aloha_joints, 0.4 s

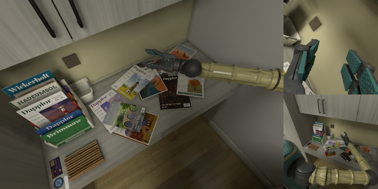R joints 64 60 107 108 -1 10 44, 876 -201 356, 80 59 -7, 53 -65 54, 55. Torso joints 725. Base. Camera 340 66 909, 52 -20 -83, -46 -89 -7
[1.109, 1.056, 1.874, 1.887, -0.015, 0.166, 0.775, 0.49, 0.725, 0.000, 0.000, 0.000]

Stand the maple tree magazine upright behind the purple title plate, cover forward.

[0.996, 1.089, 1.998, 1.956, 0.063, 0.561, 0.494, 0.49, 0.725, 0.000, 0.000, 0.000]
